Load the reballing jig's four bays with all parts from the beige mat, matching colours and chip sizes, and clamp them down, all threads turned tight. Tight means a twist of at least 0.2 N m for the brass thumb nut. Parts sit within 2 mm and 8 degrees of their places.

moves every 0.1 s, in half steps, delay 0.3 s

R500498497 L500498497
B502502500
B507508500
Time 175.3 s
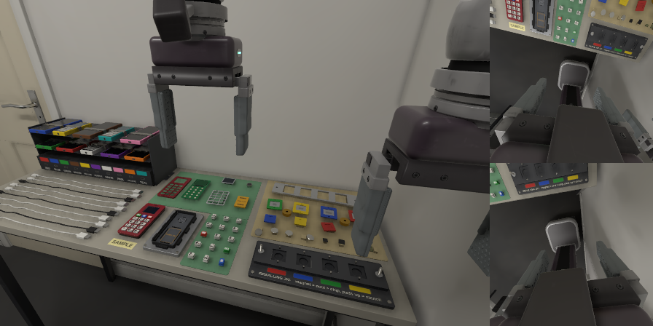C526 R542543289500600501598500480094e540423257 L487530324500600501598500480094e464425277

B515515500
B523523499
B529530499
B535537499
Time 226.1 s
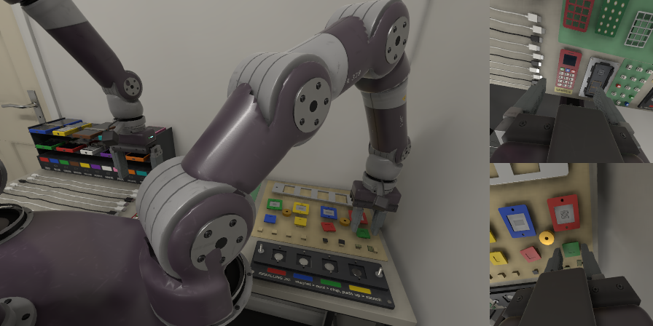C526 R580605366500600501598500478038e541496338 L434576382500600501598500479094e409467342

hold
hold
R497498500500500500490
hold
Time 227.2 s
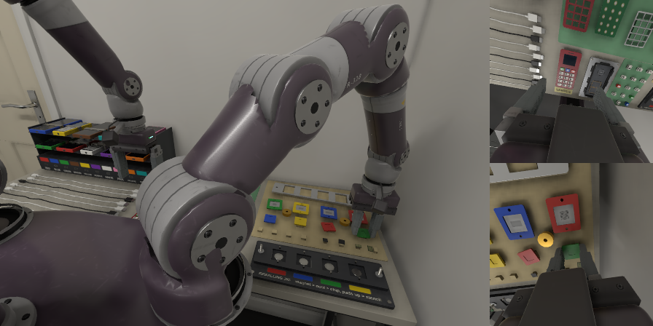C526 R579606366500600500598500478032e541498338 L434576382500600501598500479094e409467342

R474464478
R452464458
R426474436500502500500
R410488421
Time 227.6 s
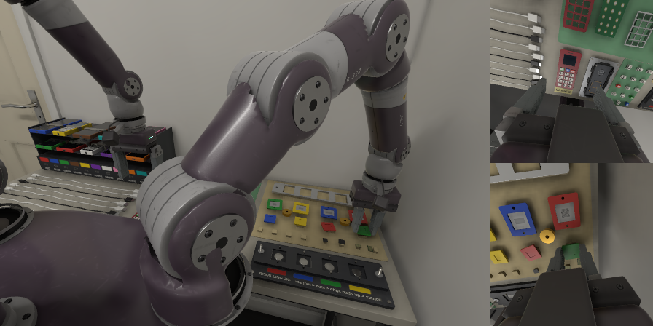C526 R579603365500600501598500478032e540496338 L434576382500600501598500479094e409467342

R404496415
R409500419499502501500
R426508436
R448518453
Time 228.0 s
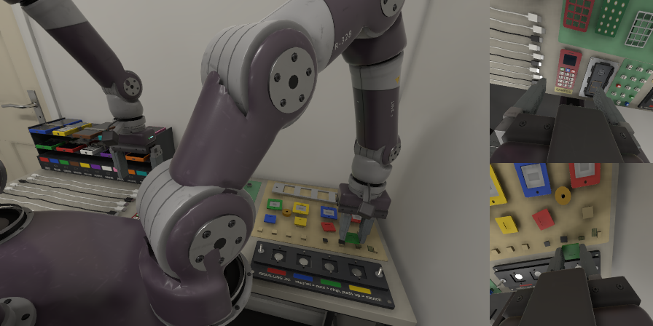C526 R563599352501600501597499477032e533484331 L433576382500600501598500479094e409467342

R471522475e510504504 Le500502500
R487520490
hold
R499502499
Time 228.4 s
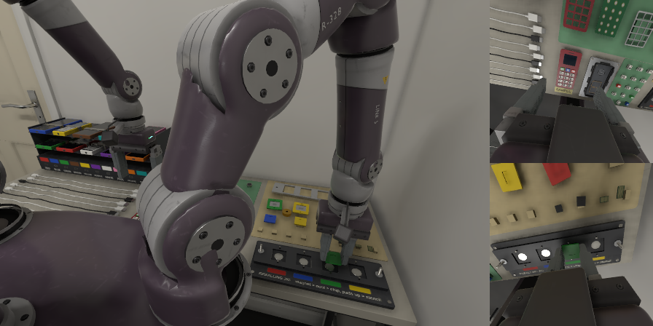C526 R549602340501600501597500476032e528480326 L433576382500600501598500479094e409467342

hold
hold
hold
hold
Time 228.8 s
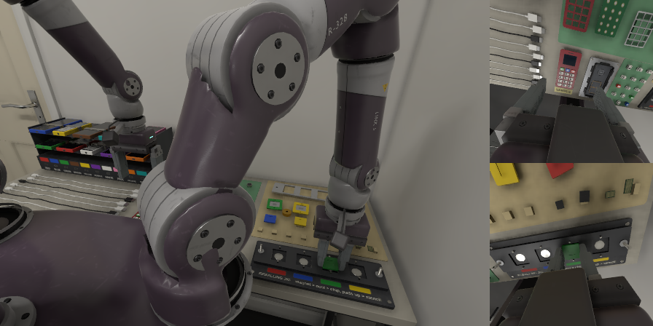C526 R549604339500600501597500476032e530481327 L434576382500600501598500479094e409467342

hold
R497500497499500504500
R497502497497502506500
R497502497499502504500
R497502497
R499500499
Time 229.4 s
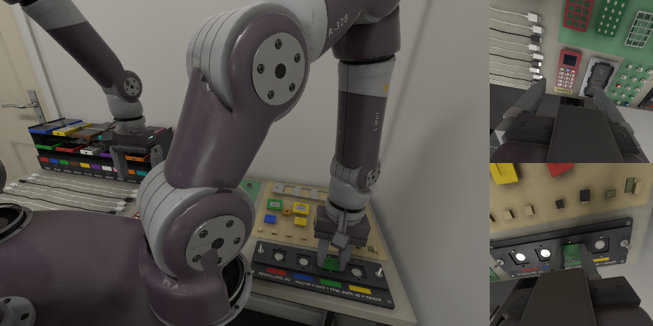C526 R549604339499600500597501476032e530481326 L434576382500600501598500479094e409467342

R500500500
R501498501
hold
R500500500503500497500
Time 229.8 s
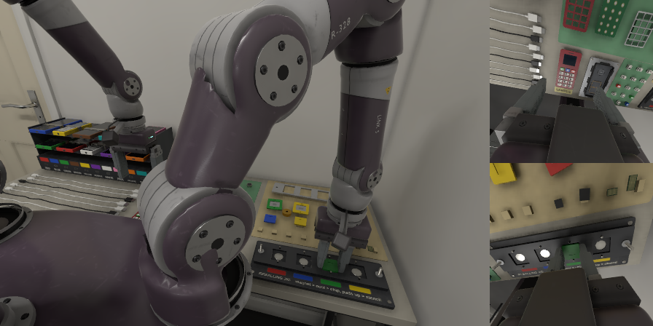C526 R549605339497600500597502475032e531482327 L434576382500600501598500479094e409467342

R499500499504500493500
hold
hold
hold
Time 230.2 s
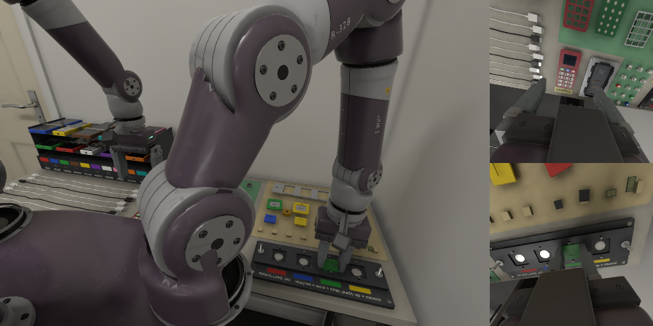C526 R549605339499600501597501476032e531482327 L434576382500600501598500479094e409467342

hold
hold
R499498499500500500510
R499498499500500500503
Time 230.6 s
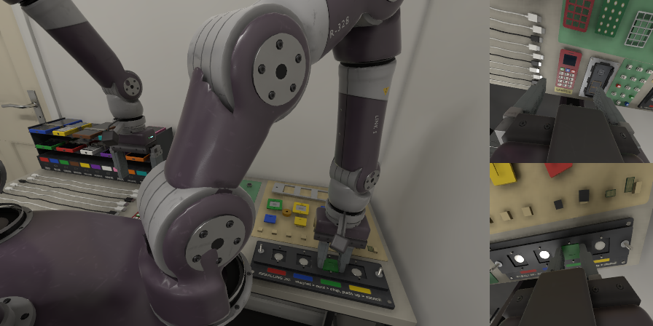C526 R549605339500600501597500476032e530482327 L434576382500600501598500479094e409467342

hold
hold
hold
hold
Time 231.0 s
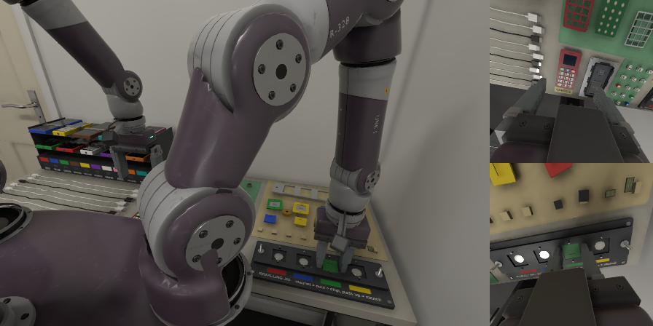C526 R549605339500600501597500476035e531482327 L434576382500600501598500479094e409467342

hold
R497488500
R499478501
R503470517500496500500
R511470541500492500503
R519482570500486500500
R527494594500482500500
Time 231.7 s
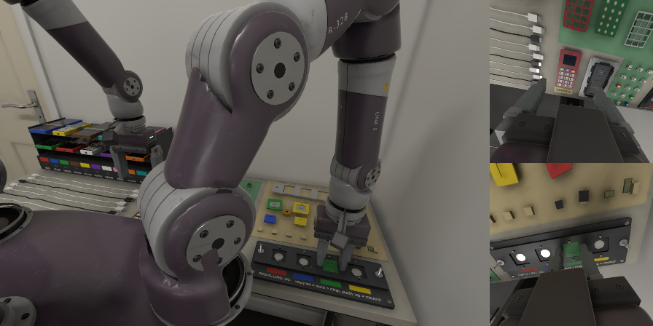C526 R549603339500600501597500476035e529480326 L434576382500600501598500479094e409467342

R530498605500480500500
R530500602501480499500
R524508583501484499500
R514516558501488499500
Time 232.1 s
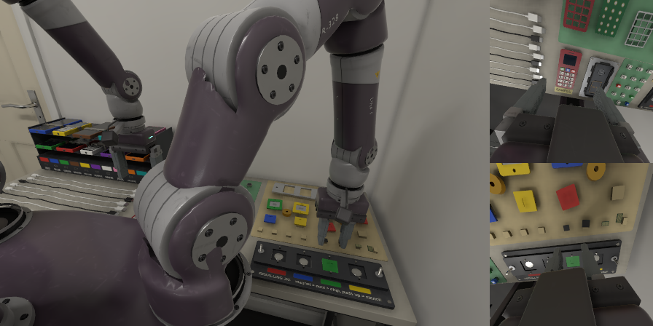C526 R553599353500600501599500485038e527481332 L433576382500600501598500479094e409467342

R508518529
R502516510
R499510499
hold
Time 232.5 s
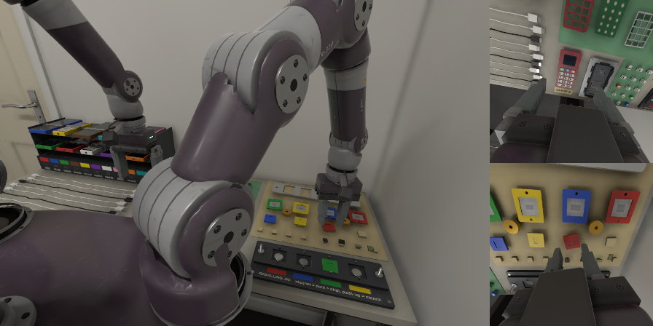C526 R558601371500600500600500496038e529488341 L434576382500600501598500479094e409467341

hold
hold
hold
hold
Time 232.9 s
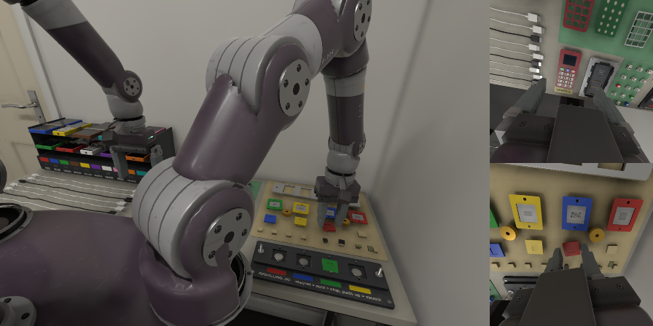C526 R559604372501600501600499497038e530490343 L434576382500600501598500479094e409467341

hold
R499500499
R499504499
R499508499
R499508499
R499508499
R499506499
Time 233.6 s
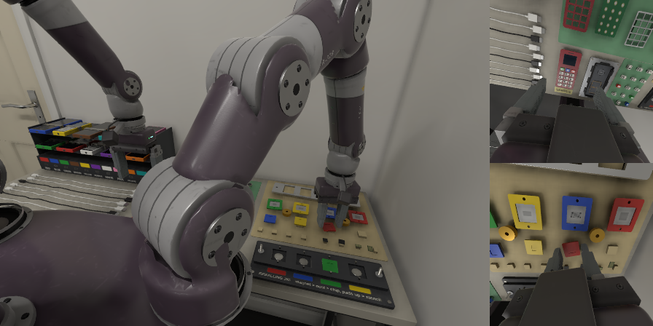C526 R559605372501600501600499497038e530490343 L434576382500600501598500479094e409467342

hold
hold
R497498500500500500490
hold
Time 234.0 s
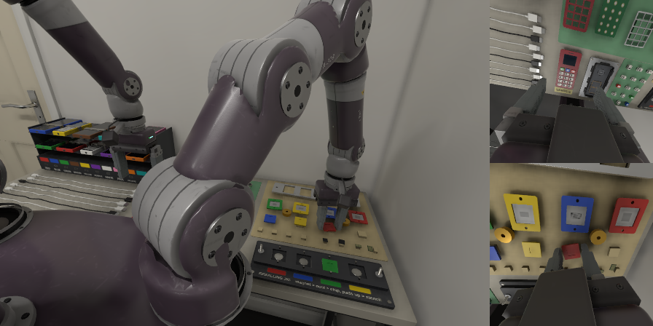C526 R559607372501600501600499497038e531492343 L434576382500600501598500479094e409467342

hold
hold
hold
R499498499500500500496
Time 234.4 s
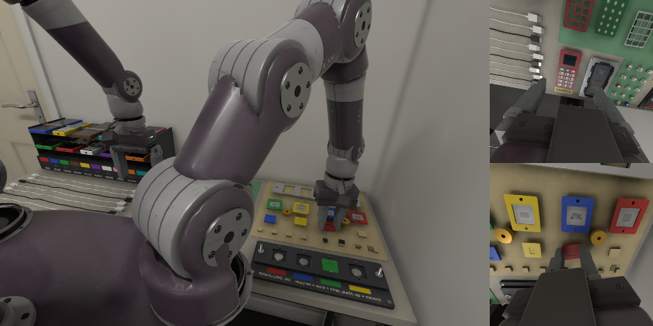C526 R559607372500600501600500497032e531492344 L434576382500600501598500479094e409467341

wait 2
R497486497
R494472495
R478460485500502500500
R460456473500506500500
R435462455500510500500
R418474442500514500500
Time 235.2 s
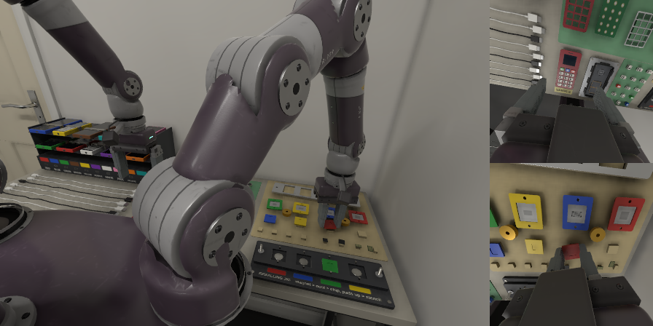C526 R558603371501600501600499497032e530490343 L434576382500600501598500479094e409467342

R403488434499516501500
R399496429499516501500
R403500434499516501500
R416504440499514501500
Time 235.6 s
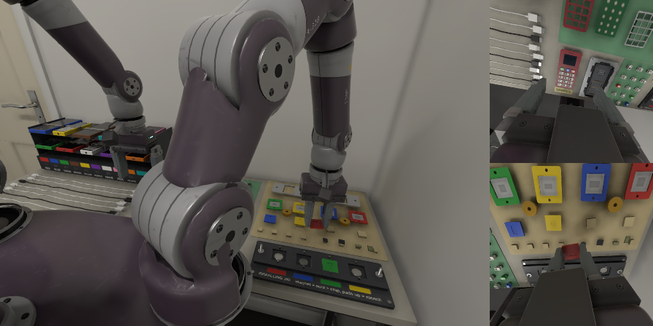C526 R544597362502600502599499489032e521480336 L434576382500600501598500479094e409467342

R436518454500510503500
R458530469500506503500
R478532485499504501500
R491526495
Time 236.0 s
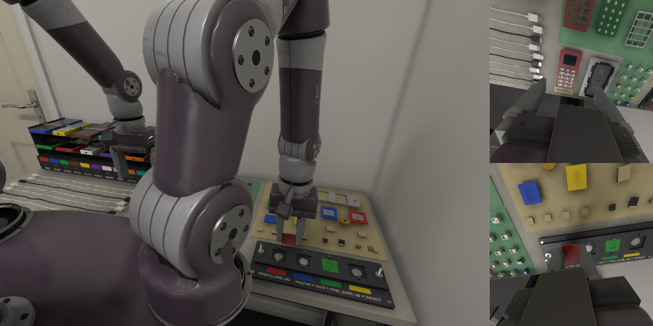C526 R526597349501600501598499479032e512474331 L433576382500600501598500479094e409467342

R499514499
hold
R499498499
hold
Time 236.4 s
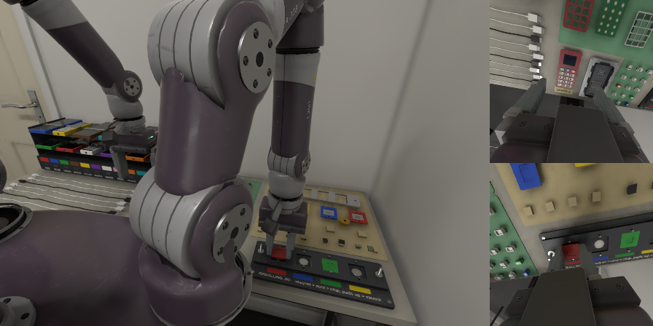C526 R522604346500600500597500476032e513478335 L434576382500600501598500479094e409467342

hold
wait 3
R497502497500500503500
R497504497499500507500
Re510504504 Le500502500
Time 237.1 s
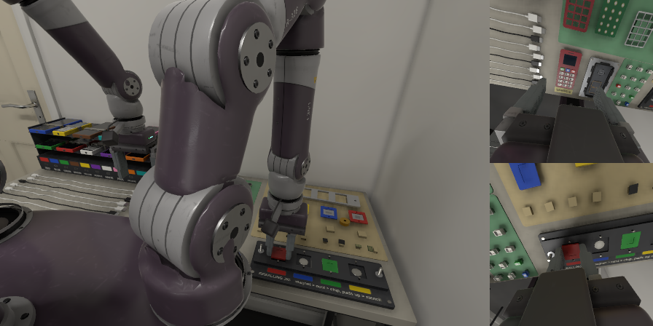C526 R522604346500600501597500476032e514478335 L433576382500600501598500479094e409467342

R500500500
R500502500
hold
R500498500
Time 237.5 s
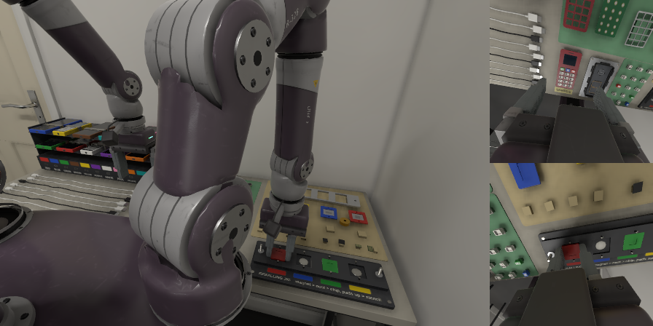C526 R522605346497600500597503476032e515479335 L433576382500600501598500479094e409467342

hold
R501500499501500496500
R500500500504500493500
hold
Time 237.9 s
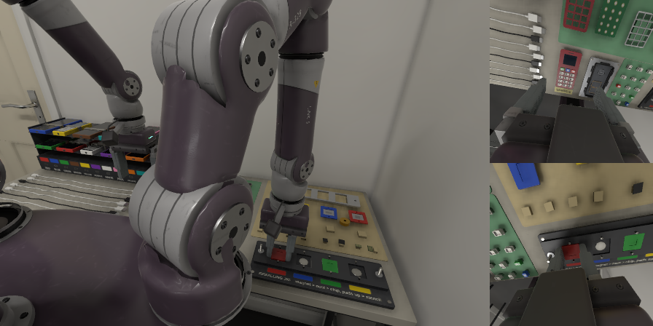C526 R522605346497600500597503476032e515479336 L433576382500600501598500479094e409467341

R499498499
hold
hold
hold
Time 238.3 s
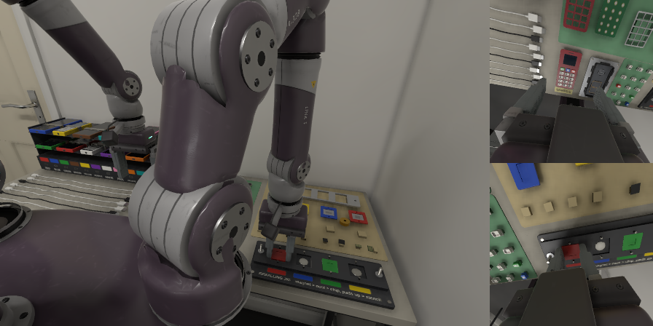C526 R522605346500600502597500476032e515479336 L433576382500600501598500479094e409467341

R499498499500500500510
R499498499500500500503
hold
hold
hold
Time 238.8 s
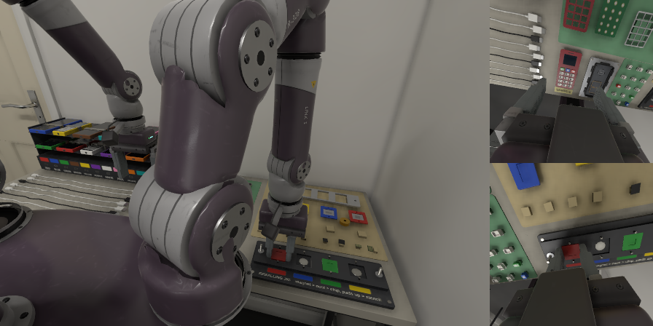C526 R522605346500600502597500476042e515479336 L433576382500600501598500479094e409467341

hold
R499488499
R500474500500502500500
R499464507500512500500
R498462517500524500503e474472478
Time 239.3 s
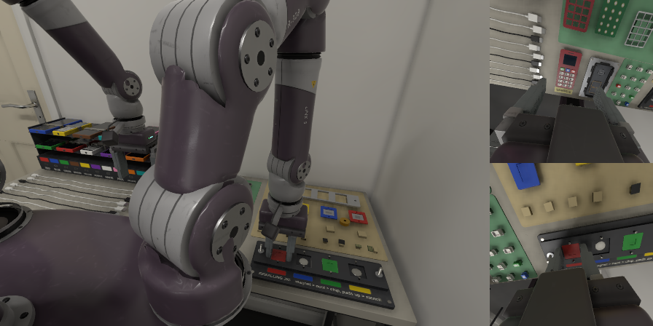C526 R522605346500600501597500476035e515479336 L433576382500600501598500479094e409467341

R497472530500540500500e471486484
R497484541500556500500e477500498 Le501498501
R496492551499570501500
R496498560499580501500
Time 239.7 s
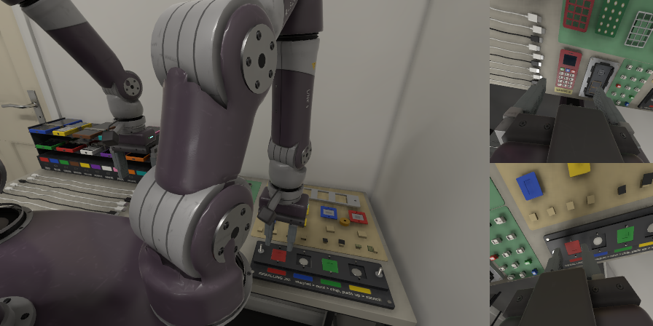C526 R522598349500600502593500464038e512474333 L434576382500600501598500479094e409468341

R496500562500588500500
R495498564501590499500
R495498561500586500500
R496500560501582501500
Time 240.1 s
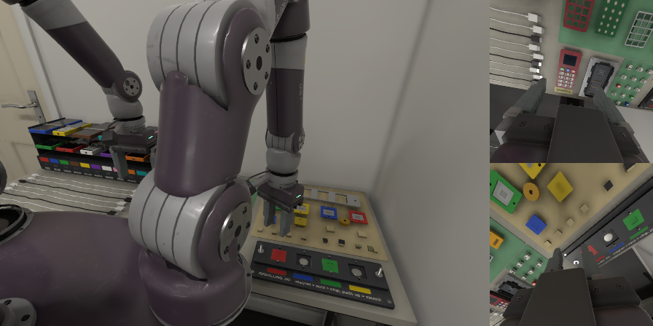C526 R521597360500600501563500422038e508475336 L434576382500600501598500479094e409467341

R496500554503574500500
R497504544503562500500
R497516530501544499500
R498526517501528499500
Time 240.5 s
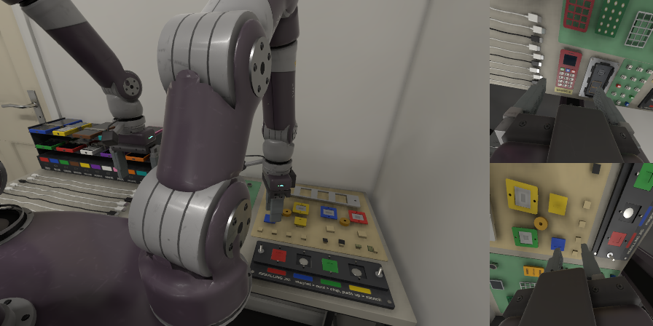C526 R520597374501600501506501400038e507478342 L433576382500600501598500479094e409467341

R497528509
R499522501501504501500
R499512499
hold
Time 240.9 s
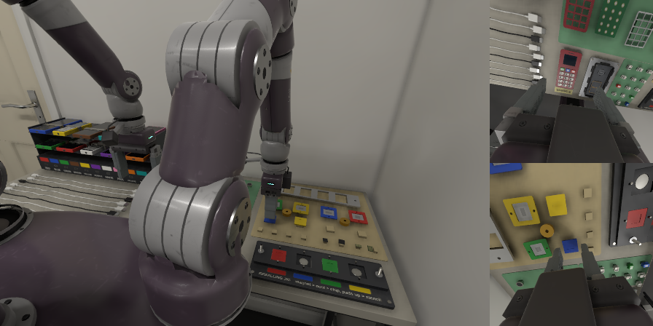C526 R520601380501600501477501403038e507482348 L433576382500600501598500479094e409467341

hold
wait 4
R499502499
R499506499
R499508499
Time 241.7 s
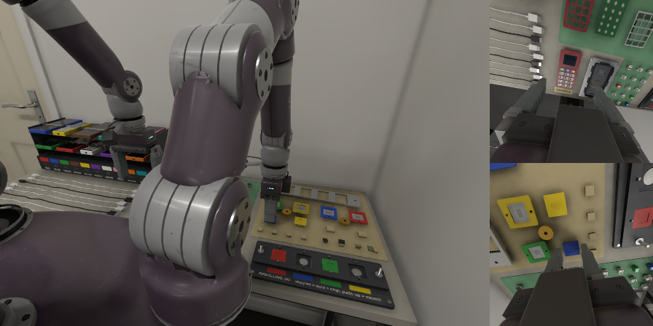C526 R520604380501600501477501403038e508484350 L433576382500600501598500479094e409467341

R499510499
R499510499
R499506499
R499502499
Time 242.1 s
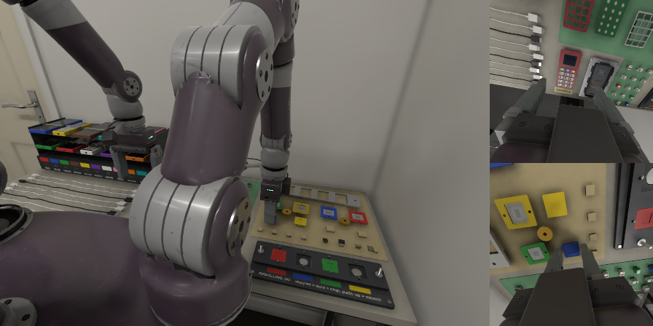C526 R520605380500600501477501403038e508485350 L433576382500600501598500479094e409467341

hold
hold
R499498499500500500490
hold
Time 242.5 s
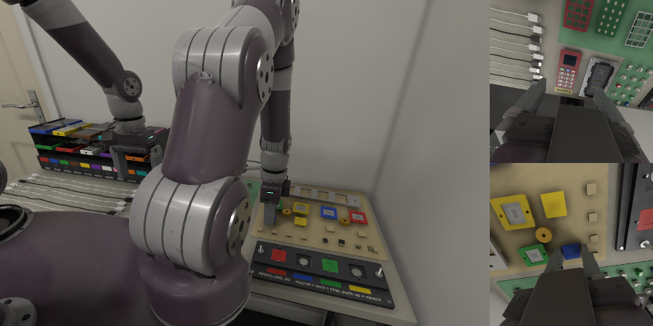C526 R520607380501600501477501403038e508486351 L433576382500600501598500479094e409467341

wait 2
R501498499501500499496
hold
R499498499500500500500
hold
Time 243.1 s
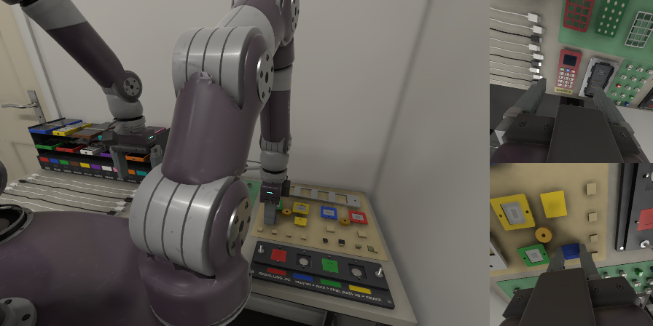C526 R520607380501600501477501403032e508486351 L433576382500600501598500479094e409467341

hold
R499488499
R500476497500496500500
R504466487500486500500
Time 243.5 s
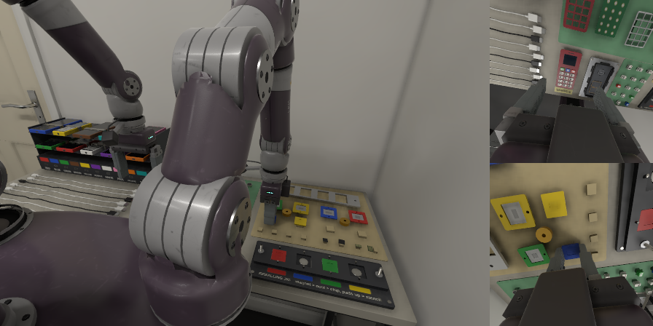C526 R520607380501600501477501403032e508486351 L433576382500600501598500479094e409467341

R508464477500474500500
R513474463500458500500
R520486450497444500500
R525496438497430500500
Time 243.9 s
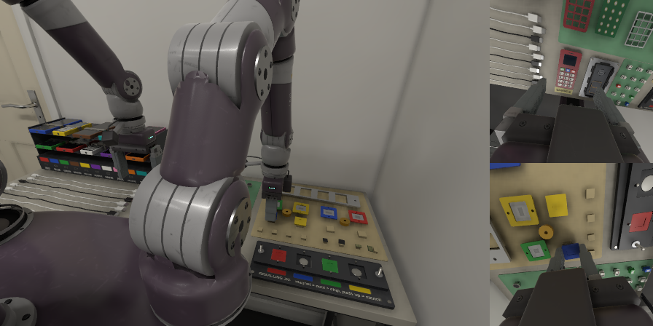C526 R520602378501600502484502401032e508483349 L433576382500600501598500479094e409467341

R528498433500420500500
R528498427500414500500
R529498426499412499500
R528500427499414499500
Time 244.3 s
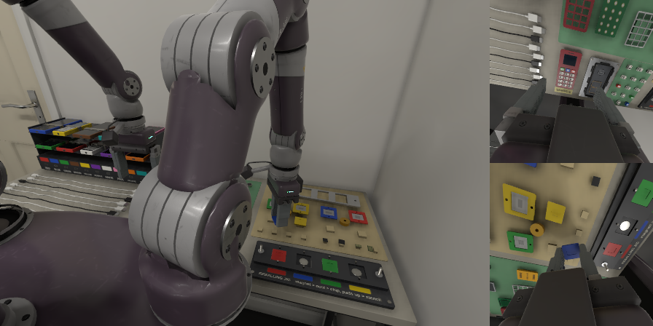C526 R525599368500600501527501404032e510479342 L433576382500600501598500479094e409467341

R526500431499418499500
R524500440499428499500
R520502450499440499500
R513510463499458499500
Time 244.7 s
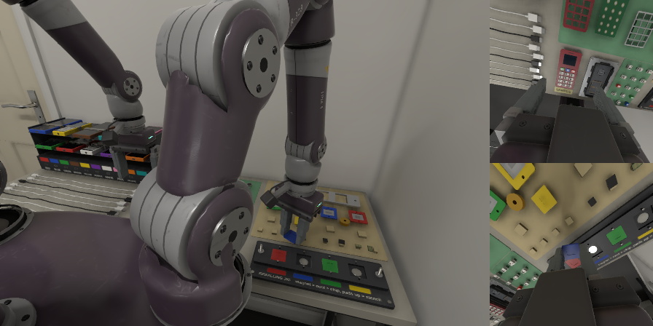C526 R532599351500600501583501444032e516477332 L434576382500600501598500479094e409467341

R508518477499472499500
R502520489
R501516496
R500508497501500499500
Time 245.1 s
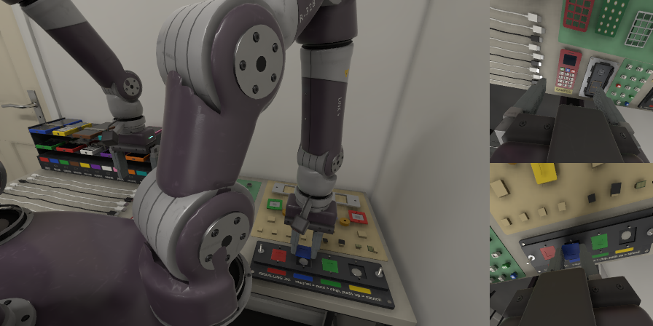C526 R535601343500600501596500472032e519477329 L433576382500600501598500479094e409467341

R499502499
hold
hold
hold
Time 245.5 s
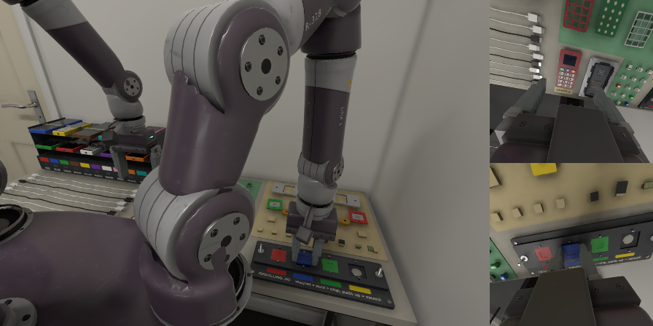C526 R536604342501600501597499476032e522479330 L434576382500600501598500479094e409467341

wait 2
R497500497499500504500
R497502497497500506500
R499502499499500504500
R497502500
hold
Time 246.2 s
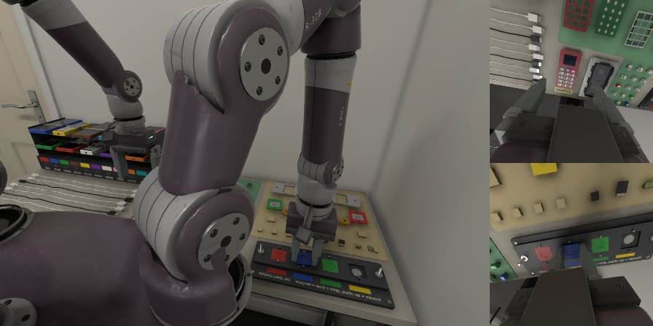C526 R535604342500600500597500476032e522480330 L433576382500600501598500479094e409467341

R500500500
hold
hold
R500498500503500497500
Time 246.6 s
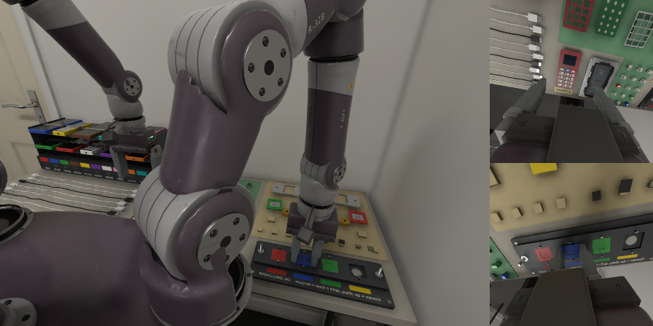C526 R535605343498600500597502476032e523480331 L434576382500600501598500479094e409467341

R500500500503500494500
R499500499503500494500
hold
R499498499
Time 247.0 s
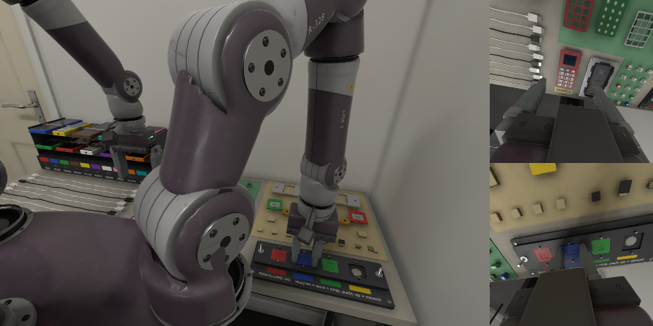C526 R536605343498600500597502476032e523481331 L434576382500600501598500479094e409467341

hold
hold
R499498499500500500510
R499498499500500500503
